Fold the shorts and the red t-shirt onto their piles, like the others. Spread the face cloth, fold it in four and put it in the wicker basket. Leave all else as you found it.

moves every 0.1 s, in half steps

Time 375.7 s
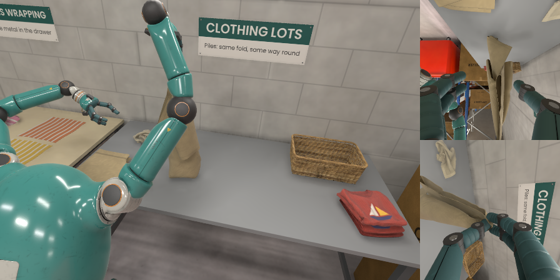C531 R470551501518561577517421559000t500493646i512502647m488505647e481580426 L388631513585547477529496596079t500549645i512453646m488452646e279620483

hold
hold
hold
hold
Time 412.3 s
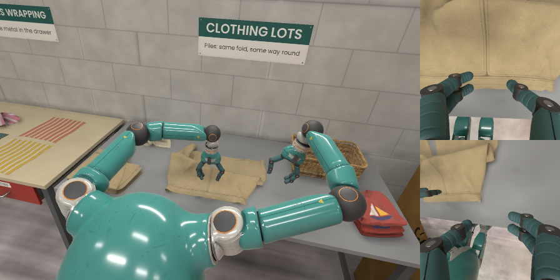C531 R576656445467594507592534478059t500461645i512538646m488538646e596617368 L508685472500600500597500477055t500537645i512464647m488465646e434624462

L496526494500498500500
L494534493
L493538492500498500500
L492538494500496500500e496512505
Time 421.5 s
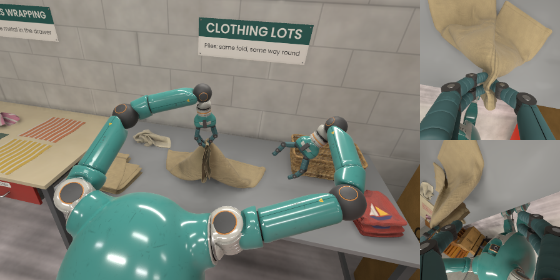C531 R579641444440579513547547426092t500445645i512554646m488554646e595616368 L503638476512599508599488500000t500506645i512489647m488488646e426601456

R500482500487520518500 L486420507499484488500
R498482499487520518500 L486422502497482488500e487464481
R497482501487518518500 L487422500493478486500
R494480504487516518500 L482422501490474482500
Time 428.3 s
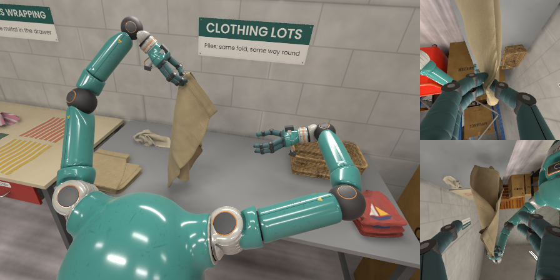C531 R553621453407531521478499403092t500445645i512554646m488554646e595616368 L479569470572569495525480595000t500505645i512489647m488488646e395585447

hold
hold
hold
hold
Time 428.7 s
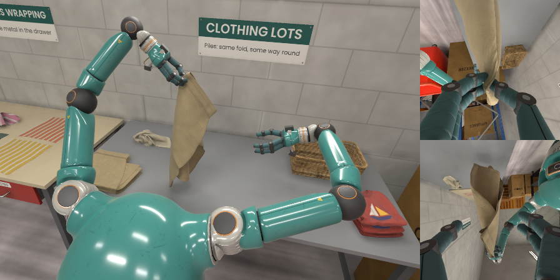C531 R553621453407531521478499403092t500445645i512554646m488554646e595616368 L479569470572569495525480595000t500505645i512489647m488488646e395585447

hold
hold
hold
hold
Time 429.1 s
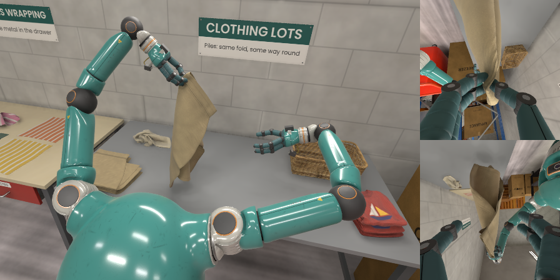C531 R553621453407531521478499403092t500445645i512554646m488554646e595616368 L479569470572569495525480595000t500505645i512489647m488488646e395585447

hold
hold
hold
hold
hold
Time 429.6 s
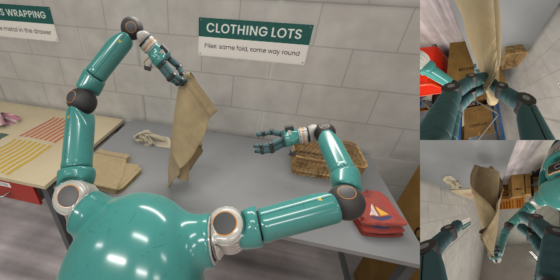C531 R553621453407531521478499403092t500445645i512554646m488554646e595616368 L479569470572569495525480595000t500505645i512489647m488488646e395585447

hold
hold
hold
hold
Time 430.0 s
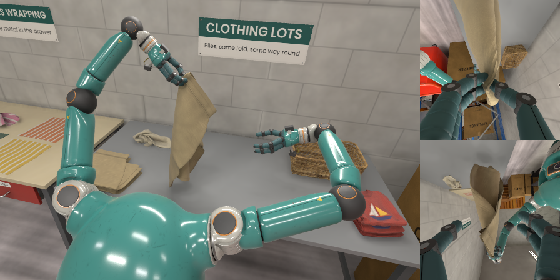C531 R553621453407531521478499403092t500445645i512554646m488554646e595616368 L479569470572569495525480595000t500505645i512489647m488488646e395585447

hold
hold
R489492504500496500500t500502500i500499500m500499500 L500498500500502500500
R479484508501492503500t500509501i500494501m500494501 L499500497500504500500
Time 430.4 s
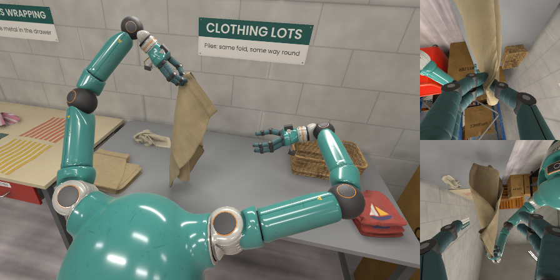C531 R552620453407530519480499402091t500445645i512554646m488554646e595616369 L479569470572569495526480595000t500505645i512489647m488488646e395585447

R467476515501488503500t500505500i500496500m500496500 L498500495500508500500
R459470518499484502500t500506500i500495500m500495500 L498500495500510500500
R453466520499482502500t500514499i500489500m500489500 L498500495500510500500
R453466520500482504500t500497500i500499500m500499500 L498502495500510500500
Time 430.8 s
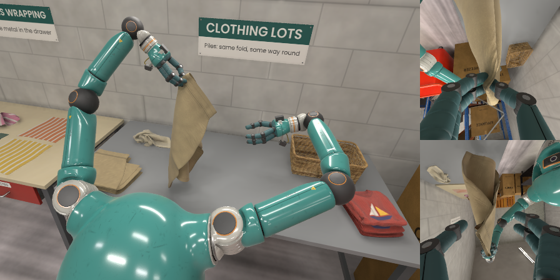C531 R542613457405529508492499400072t500457646i512545647m488546647e593613379 L478570469571570490533480592000t500505645i512489647m488488646e396585447

R453466520500482504500t500505500i500493500m500493500 L499500493501510498500
R454466519501482503500t500493500i500504500m500504500e474476552 L499500493501510498500
R454468519501482503500i500504500e471478553 L499500493500510500500
R453466520500482504500t500495500 L498500495500510500500
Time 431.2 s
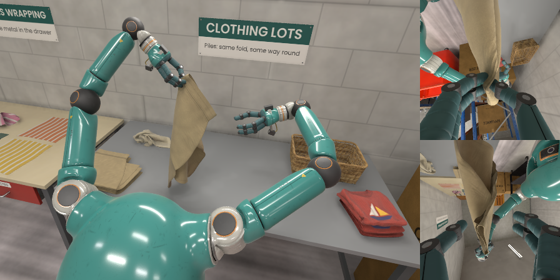C531 R532606461404527494506499400078t500452646i512547647m488547647e587609391 L478570467570569484540480590000t500505645i512489647m488488646e397586448

R455468521498484504500 L498502495500512500500
R456468519499484502500 L498502495500512500500
R459470517501484503500 L498500495500508500500
R465476515501486503500 L498500495500506500500
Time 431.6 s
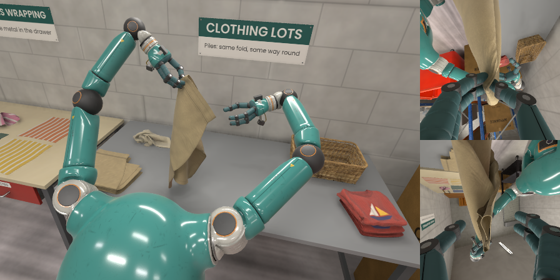C531 R523599465405525482518500402081t500450646i512549647m488548647e580607403 L478570466569569479546480586000t500505645i512489647m488488646e398587449

R475482511499490502500 L500500496500506500500
R483488508499494502500
R491492505 L501498498500502500500
hold
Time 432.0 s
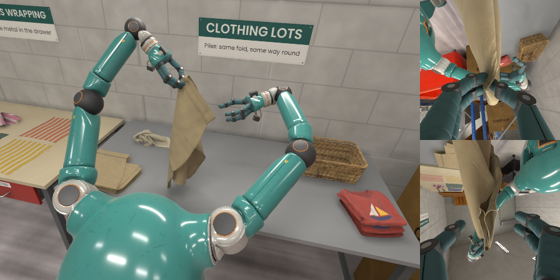C531 R520597466405524478522499403081t500450646i512549647m488548647e575606408 L478571466568569477549480585000t500505645i512489647m488488646e399587449

hold
hold
hold
hold
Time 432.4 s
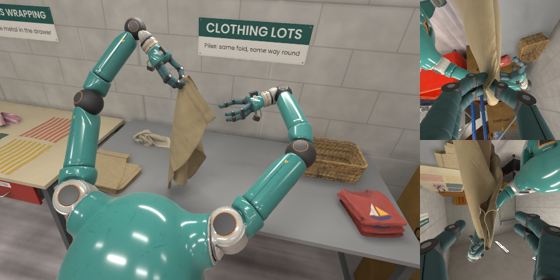C531 R520597466405524478522499402081t500450646i512549647m488548647e575606408 L478571466568569477549480585000t500505645i512489647m488488646e399587449

hold
hold
hold
hold
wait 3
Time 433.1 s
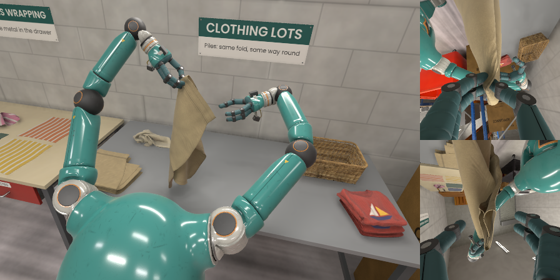C531 R520597466405524478522499402081t500450646i512549647m488548647e575606408 L478571466568569477548480585000t500505645i512489647m488488646e399587449

hold
hold
hold
hold
hold
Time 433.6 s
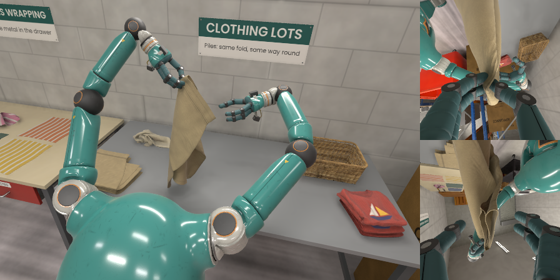C531 R520597466405524478522499402081t500450646i512549647m488548647e575606408 L478571466568569477548480585000t500505645i512489647m488488646e399587449

R492502498
R482502496
R473504496
R467504496
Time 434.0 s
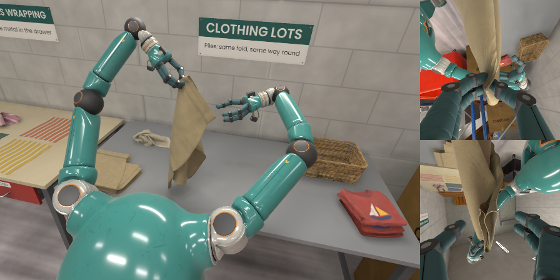C531 R516597466405524478522499402081t500450646i512549647m488548647e576606407 L478571466568569477548480585000t500505645i512489647m488488646e399587449

R465506495
R463506494e500492496
R463506494e499492497
R465504495e498494499
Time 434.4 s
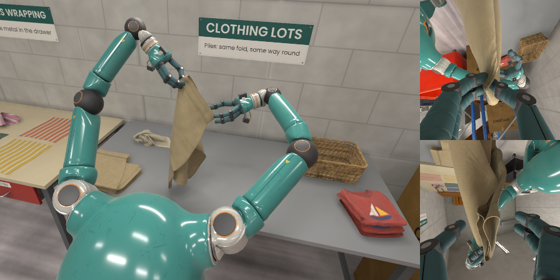C531 R508598465405524478522499403081t500450646i512549647m488548647e576605407 L478571466568569477549480585000t500505645i512489647m488488646e399587449

R469504497
R473504496
R479504497
R486502498
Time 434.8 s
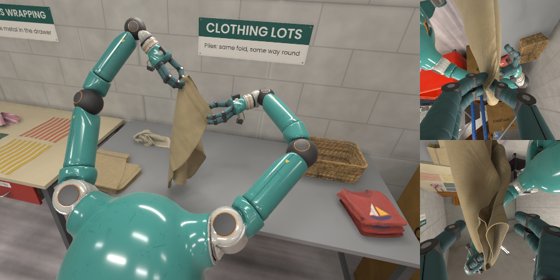C531 R502599464405524478522499402081t500450646i512549647m488548647e576604407 L478571466568569477548480585000t500505645i512489647m488488646e399587449

hold
hold
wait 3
Rt500506500i500495500m500495500
hold
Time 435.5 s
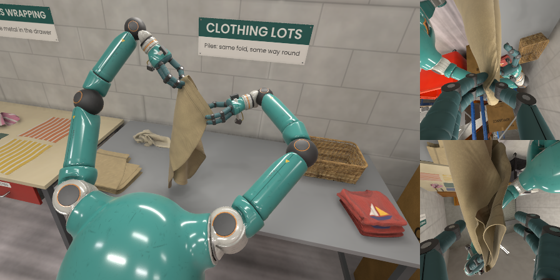C531 R502599464405524478522499402080t500451646i512548647m488548647e575604407 L478571466568569477548480585000t500505645i512489647m488488646e399587449

hold
Ri500495500m500495500
Ri500495500m500495500
Rt500496500i500495500m500495500
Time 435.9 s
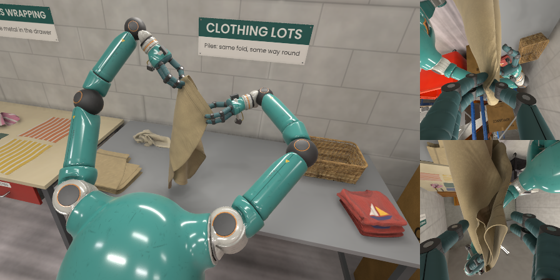C531 R502599464405524478522499402068t500456646i512542647m488541647e575604407 L478571466568569477548480585000t500505645i512489647m488488646e399587449

Ri500495500m500495500
Ri500495500m500495500
Ri500495500m500495500
Ri500495500m500495500
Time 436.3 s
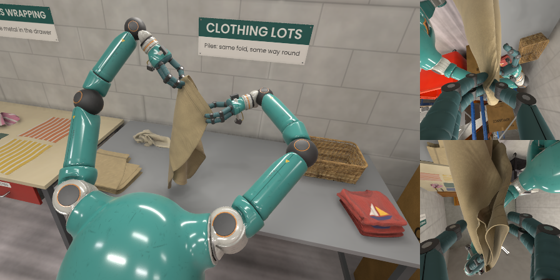C531 R502599464405524478522499402067t500452646i512536647m488536647e575604407 L478571466568569477548480585000t500505645i512489647m488488646e399587449

Ri500495500m500495500
Ri500495500m500495500
Ri500495500m500495500
Ri500495500m500494500
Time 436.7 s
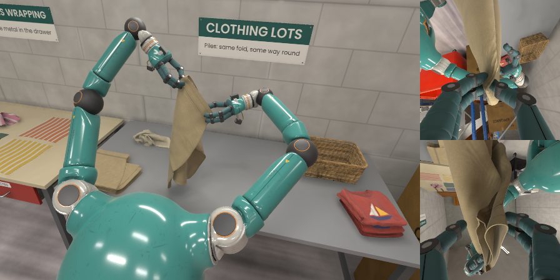C531 R502599464405524478522499402062t500452646i512531647m488530647e575604407 L478571466568569477548480585000t500505645i512489647m488488646e399587449

Ri500495500m500494500
Ri500494500m500494500
Ri500495500m500494500
Ri500495500m500494500
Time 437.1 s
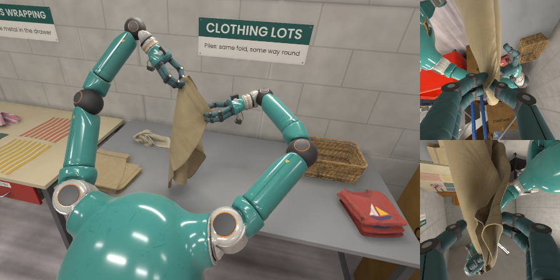C531 R502599464405524478522499402055t500452646i512525647m488524647e575604407 L478571466568569477548480585000t500505645i512489647m488488646e399587449

Ri500494500m500494500
Ri500494500m500494500
Ri500494500m500494500
Ri500494500m500494500
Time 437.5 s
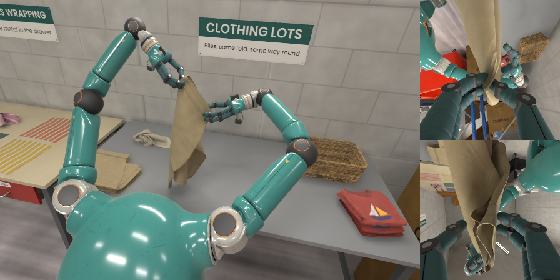C531 R502599464405524478522499402049t500452646i512519647m488517647e575604407 L478571466568569477548480585000t500505645i512489647m488488646e399587449

Ri500494500m500494500
Ri500494500m500494500
Ri500494500m500494500
Ri500494500m500494500
